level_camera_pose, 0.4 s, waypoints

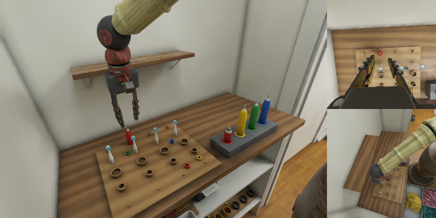R -148 284 489, -8 98 18, 87 -1 49, 43. Base. Camera 432, -3 47 88, 100 7 0
R463571372492598518587499549043 B500500500

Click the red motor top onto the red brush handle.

R459598376490598518587500549043
